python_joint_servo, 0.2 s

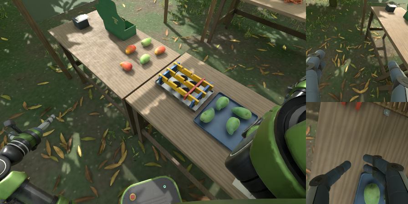R joints 68 38 69 6 -78 150, 299 -821 116, -26 0 -97, -73 65 20, 24, tips 0 -21 146, 12 21 147, -12 20 147. L joints 41 -10 140 56 -91 69, 471 384 245, 77 28 -57, 34 -94 0, 126, tips 0 75 145, 12 -74 147, -12 -74 147. Torso joints 665. Base. Head -16 57. Camera 100 -21 808, 53 -15 -84, -27 -96 0
right.servo_j([1.186, 0.655, 1.212, 0.097, -1.355, 2.613])
right.gripper.move(0.024)
right.move_thumb(0.000, -0.021, 0.146)
right.move_index(0.012, 0.021, 0.147)
right.move_middle(-0.012, 0.020, 0.147)
left.servo_j([0.716, -0.181, 2.451, 0.970, -1.583, 1.211])
left.gripper.move(0.126)
left.move_thumb(0.000, 0.075, 0.145)
left.move_index(0.012, -0.074, 0.147)
left.move_middle(-0.012, -0.074, 0.147)
torso.move(0.665)
base.move(0.000, 0.000, 0.000)
head.move(-0.273, 0.992)

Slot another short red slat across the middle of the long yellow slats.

right.servo_j([1.285, 0.713, 1.091, 0.081, -1.251, 2.641])
right.gripper.move(0.025)
